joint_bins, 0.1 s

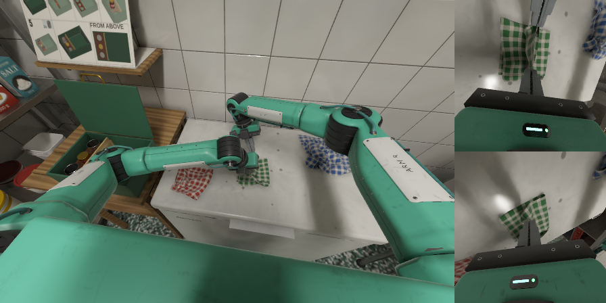R joints 81 2 -103 59 -87 103 62, 608 -26 77, -31 -37 -88, 0 -92 39, 2. L joints 52 27 -75 115 -137 75 84, 503 -25 81, 30 -38 -88, -2 -92 39, 3. Torso joints 721. Base. Head 9 52. Camera 131 12 655, 61 9 -79, 15 -99 0

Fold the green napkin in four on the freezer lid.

128 128 128 128 128 128 128 8 127 128 128 128 127 126 128 7 128 128 128 128 128 128
